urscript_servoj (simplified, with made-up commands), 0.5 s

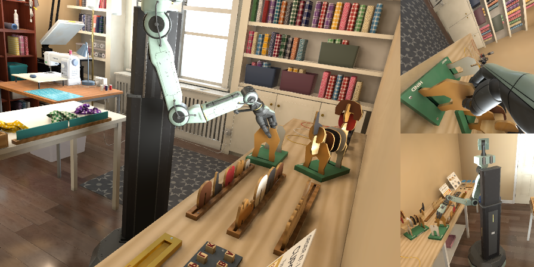R joints -86 13 105 21 -73 -63, 59 600 162, 23 41 -88, -79 61 8, 2, tips 15 43 147, 28 63 150, 5 65 149, -14 52 67. Torso joints 765. Base. Camera 1537 -10 632, -94 16 -31, 13 99 11
servoj([-1.4953, 0.2184, 1.8321, 0.3665, -1.2759, -1.1051])
rq_move(250)
set_thumb([0.015, 0.043, 0.147])
set_index([0.028, 0.063, 0.150])
set_middle([0.005, 0.065, 0.149])
set_ring([-0.014, 0.052, 0.067])
set_torso([0.765])
set_base([0.000, 0.000, 0.0000])

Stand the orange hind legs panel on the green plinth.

servoj([-1.4968, 0.2142, 1.8250, 0.3619, -1.2611, -1.1131])
rq_move(255)
set_thumb([0.023, 0.079, 0.131])
set_index([0.026, 0.044, 0.141])
set_middle([0.006, 0.051, 0.142])
set_base([0.000, 0.000, -0.0005])
